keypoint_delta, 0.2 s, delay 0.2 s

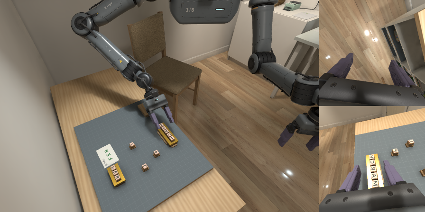R 13 618 521, 41 61 -68, -86 0 -52, 60. L 494 576 380, -10 99 -8, -99 -9 13, 94. Base. Camera 710, -1 70 71, 100 2 0

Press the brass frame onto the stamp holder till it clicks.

R479462535500500499500500499 L500500500 B500500500
